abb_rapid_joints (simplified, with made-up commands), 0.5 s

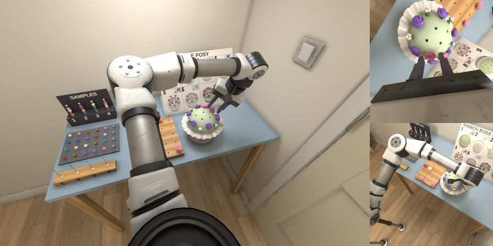R joints -26 110 94 100 89 101 126, 747 -130 947, 19 38 -90, 26 87 42, 36. Torso joints 584. Base. Camera 250 -1 1376, 69 -1 -72, -1 -100 0
MoveAbsJ [-25.6,109.8,94.4,99.6,89.1,100.7,126.1], v10, fine, tool0;
g_MoveTo 36.3;
Set_torso [584.1];
Set_base [0.0,0.0,0.0];

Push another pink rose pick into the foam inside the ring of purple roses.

MoveAbsJ [-45.1,112.2,83.0,116.2,84.7,97.2,113.6], v200, fine, tool0;
Set_base [-0.1,0.0,0.0];
